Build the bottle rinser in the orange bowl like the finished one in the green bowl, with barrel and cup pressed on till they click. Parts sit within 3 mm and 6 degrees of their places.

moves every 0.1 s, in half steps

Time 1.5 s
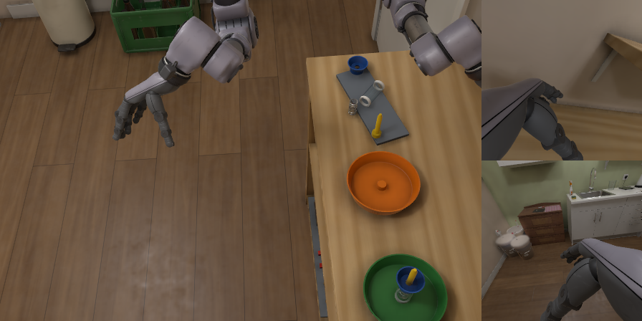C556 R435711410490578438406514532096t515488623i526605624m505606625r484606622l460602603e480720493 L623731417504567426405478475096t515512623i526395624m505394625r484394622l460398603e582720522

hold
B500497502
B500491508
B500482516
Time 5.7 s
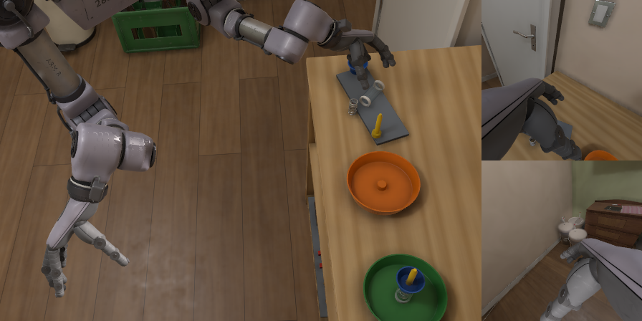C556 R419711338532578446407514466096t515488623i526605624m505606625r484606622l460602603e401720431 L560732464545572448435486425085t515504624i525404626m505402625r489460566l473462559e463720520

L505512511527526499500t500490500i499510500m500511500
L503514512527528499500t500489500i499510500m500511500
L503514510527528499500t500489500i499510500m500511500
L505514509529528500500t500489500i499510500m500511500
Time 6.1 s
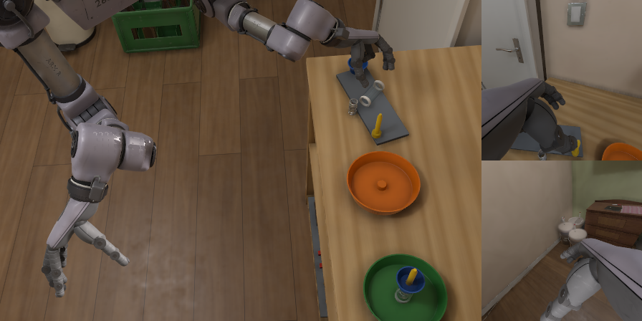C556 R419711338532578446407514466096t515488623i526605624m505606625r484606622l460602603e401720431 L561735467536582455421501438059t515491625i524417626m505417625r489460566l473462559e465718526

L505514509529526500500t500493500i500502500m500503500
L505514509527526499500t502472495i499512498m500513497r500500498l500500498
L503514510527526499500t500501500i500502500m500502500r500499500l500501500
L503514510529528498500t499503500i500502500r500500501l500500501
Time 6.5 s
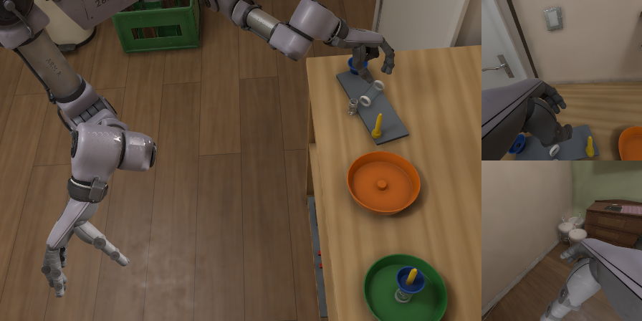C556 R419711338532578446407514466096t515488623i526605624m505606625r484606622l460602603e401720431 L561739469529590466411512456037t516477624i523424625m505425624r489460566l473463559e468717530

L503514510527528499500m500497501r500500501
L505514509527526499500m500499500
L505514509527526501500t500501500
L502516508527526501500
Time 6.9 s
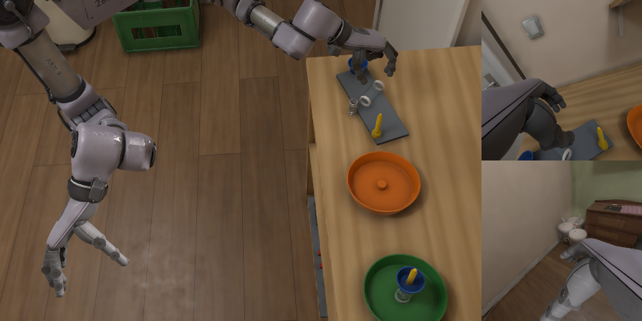C556 R419711338532578446407514466096t515488623i526605624m505606625r484606622l460602603e401720431 L562742471524595479405519477046t515484624i523423625m505423625r489460566l473462560e471716534

L503516510529528498500
L502516508529528498500
L502514508527528499500
L502514508527526499500
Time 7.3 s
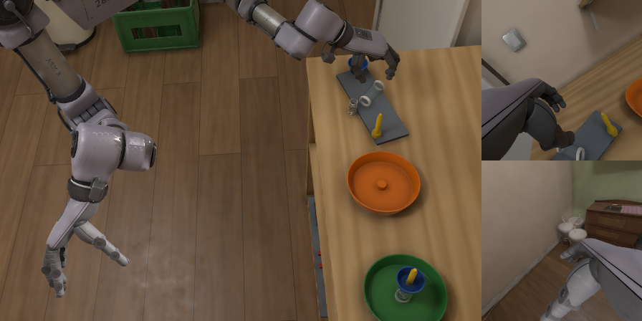C556 R419711338532578446407514466096t515488623i526605624m505606625r484606622l460602603e401720431 L563745474523597494403523501046t515484624i523423625m505423625r489460566l473462560e472715537

L503516510527526501500
L502516508527526501500
L503516510529528498500
L500516508529528498500
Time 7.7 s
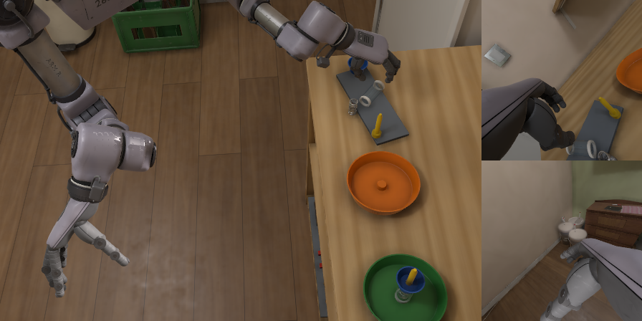C556 R419711338532578446407514466096t515488623i526605624m505606625r484606622l460602603e401720431 L563748476524597508405521522046t515484624i523423625m505423625r489460566l473462560e473715538

L500516508527526499500
L502516508527526499500
L503518510527528501500
L501518510527528501500
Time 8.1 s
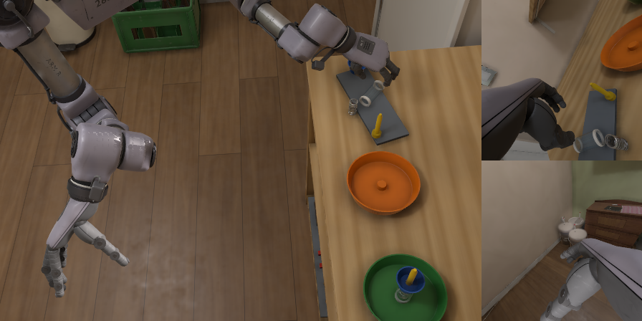C556 R419711338531578446407514466096t515488623i526605624m505606625r484606622l460602603e401720431 L564752479528593524413514547046t515484624i523423625m505423625r489460566l473462560e474714539

L500516508527526499500
L500516506527524499500
L502514506523522500500
L502510506516518500500
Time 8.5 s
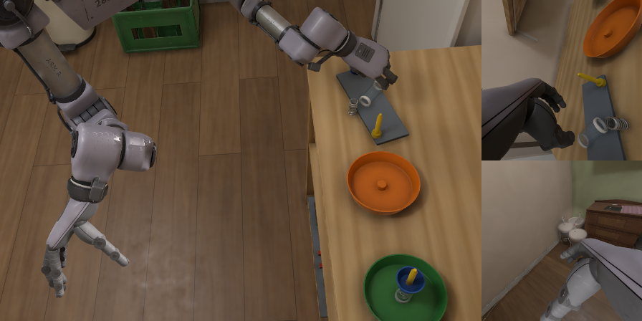C556 R419711338531578446407514466096t515488623i526605624m505606625r484606622l460602603e401720431 L564755481534588535422505563046t515484624i523423625m505423625r489460566l473462560e474715538

L500506506510510499500
hold
hold
L500504500
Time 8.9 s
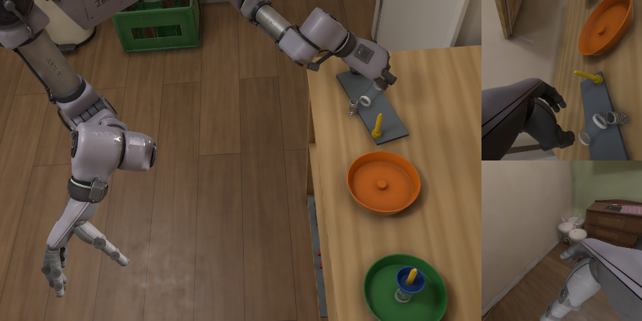C556 R419711338532578446407514466096t515488623i526605624m505606625r484606622l460602603e401720431 L564756481535586536424504565046t515484624i523423625m505423625r489460566l473462560e474714539

L498520501
L495538504
L493554506
L493564506
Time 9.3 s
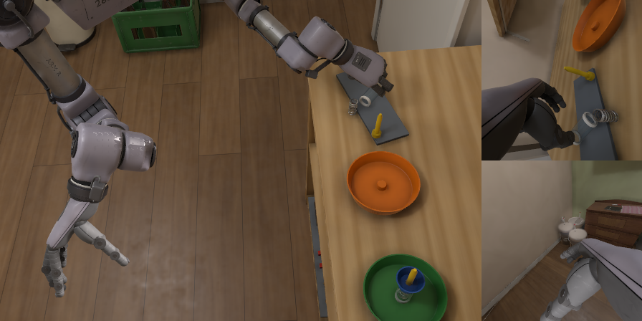C556 R419711338531578446407514466096t515488623i526605624m505606625r484606622l460602603e401720431 L563763482535586536424504565046t515484624i523423625m505423625r489460566l473462560e472715538

L493564506
L495554504498498501500t500498500i500502500m500501500
L497546503t500495500i499505500m500505500
L499534502t500491500i499509500m500508500
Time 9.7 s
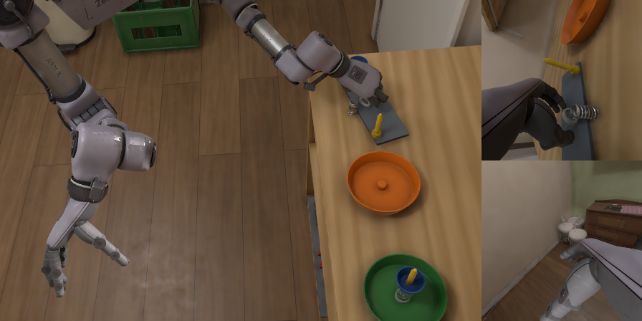C556 R419711338531578446407514466096t515488623i526605624m505606625r484606622l460602603e401720431 L562775483534587536423504564043t515482624i523425625m505424625r489460566l473462560e470716535

L498518501t500489500i499510500m500510500
Lt500489500i499506500m500510500
Lt500501500i499506500m500505500
Lt501490497i499507498m500504498r500500499l500500499
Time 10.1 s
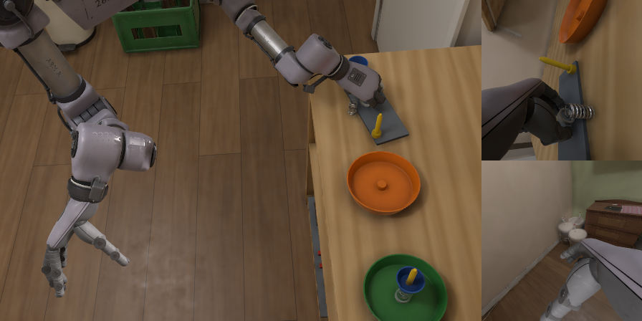C556 R419711338532578446407514466096t515488623i526605624m505606625r484606622l460602603e401720431 L562777483535587536423504564028t514475625i522433626m505433626r489460566l473462560e470716535

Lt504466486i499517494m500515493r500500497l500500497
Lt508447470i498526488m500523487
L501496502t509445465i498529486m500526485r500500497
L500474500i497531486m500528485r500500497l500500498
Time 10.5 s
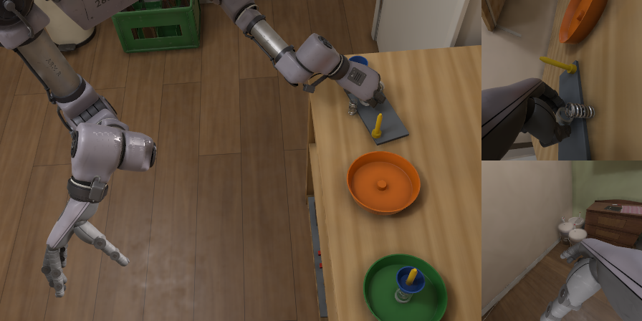C556 R419711338532578446407514466096t515488623i526605624m505606625r484606622l460602603e401720431 L562776483534587536423504564023t513472623i522435625m505433625r489460563l473462557e470716535

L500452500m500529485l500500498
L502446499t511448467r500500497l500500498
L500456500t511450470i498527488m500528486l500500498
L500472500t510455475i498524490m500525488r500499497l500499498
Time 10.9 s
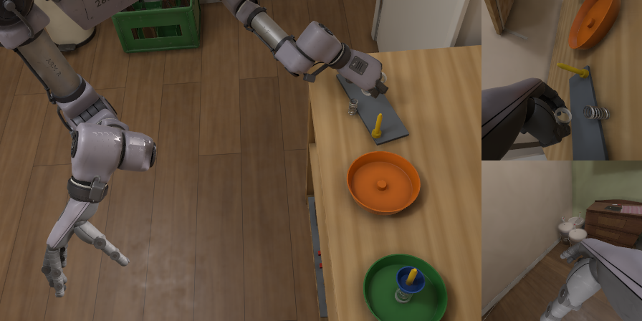C556 R419711338532578446407514466096t515488623i526605624m505606625r484606622l460602603e401720431 L562766483534587536423504564022t513472623i522436625m505433625r489460559l473462554e470715538

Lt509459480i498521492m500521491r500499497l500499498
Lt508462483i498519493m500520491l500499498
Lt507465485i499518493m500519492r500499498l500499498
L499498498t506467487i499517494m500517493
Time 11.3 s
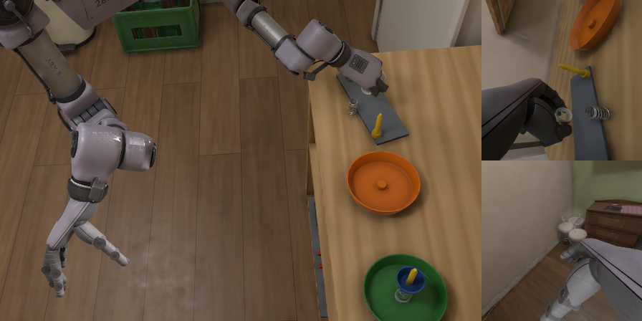C556 R419711338532578446407514466096t515488623i526605624m505606625r484606622l460602603e401720431 L562766483534587536423504564023t515472624i522435625m505433625r488458556l472461552e470715538

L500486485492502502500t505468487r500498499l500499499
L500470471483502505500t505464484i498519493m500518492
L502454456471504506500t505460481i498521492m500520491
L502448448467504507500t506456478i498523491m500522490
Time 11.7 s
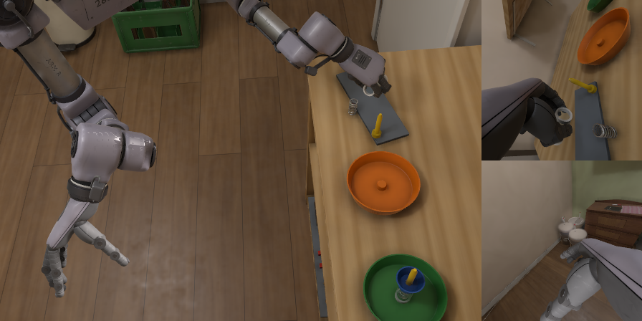C556 R419711338532578446407514466096t515488623i526605624m505606625r484606622l460602603e401720431 L562759476532592522424511565023t516472624i522435625m505434625r488457556l472460551e472714539

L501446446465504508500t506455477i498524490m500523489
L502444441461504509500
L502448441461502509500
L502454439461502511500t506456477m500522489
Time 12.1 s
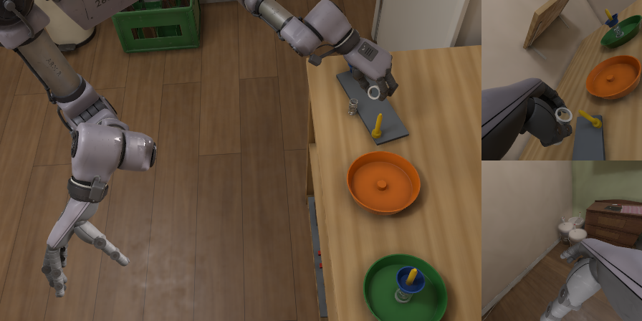C556 R419711338532578446407514466096t515488623i526605624m505606625r484606622l460602603e401720431 L562748462526597496425523562023t515472624i522435625m505434625r488457556l472460551e477714540

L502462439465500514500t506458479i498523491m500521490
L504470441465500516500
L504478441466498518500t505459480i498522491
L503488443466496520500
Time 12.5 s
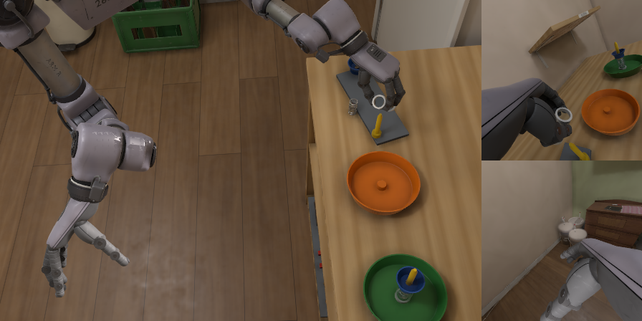C556 R419711338531578446407514466096t515488623i526605624m505606625r484606622l460602603e401720431 L562742449514595472421528555023t515472624i522436625m505434625r488457556l472460551e481715537

L502496441469494521500
L503504443471494523500t506460481i498521492m500520491
L503512445472494527500
L504518447473492528500
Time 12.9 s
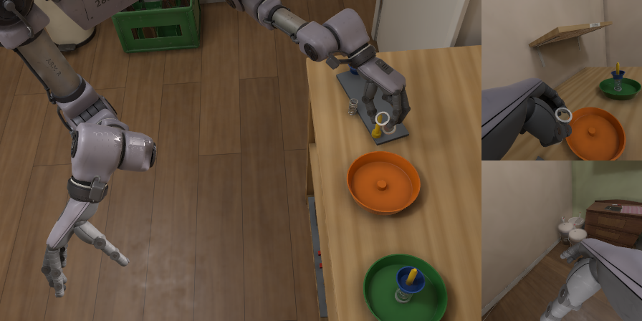C556 R419711338531578446407514466096t515488623i526605624m505606625r484606622l460602603e401720431 L562743438501589455415524546023t514472624i522436625m505433625r488457556l472460551e484717529

L504524447475492528500
L502528449477492527500
L504530449477492529500
L504530449479492529500
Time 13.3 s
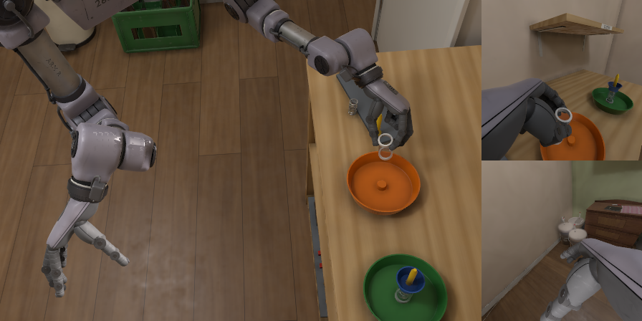C556 R419711338531578446407514466096t515488623i526605624m505606625r484606622l460602603e401720431 L562749425485577438408511537023t514472624i522436625m505433625r488457556l472460551e486719520

L503538451479492529500
L501546458480494524500
L501550475488496516500
L501546487496498507500
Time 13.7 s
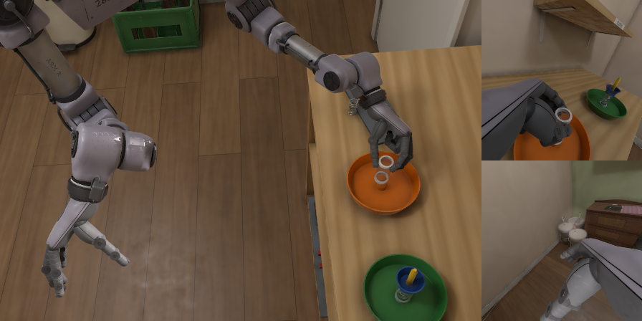C556 R419711338531578446407514466096t515488623i526605624m505606625r484606622l460602603e401720431 L562758417476566429406501533023t514472624i522436625m505433625r488457556l472460551e487720512

L501528496499498502500
L500512500
hold
hold
